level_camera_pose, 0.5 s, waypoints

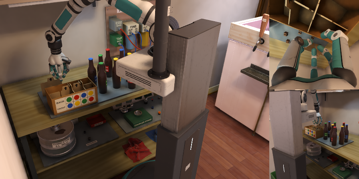R -443 715 1316, 0 100 0, -100 0 -3, 20, tips 0 -18 147, 41 -13 147, 11 15 147, -11 15 147, -41 -13 147. Base. Camera 888, 0 52 85, 100 -1 0
R389679579500600500400500497020t500500500i500500500m500500500r500500500l500500500 B500500500

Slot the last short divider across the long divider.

R378679586500600500416500555021m501500499
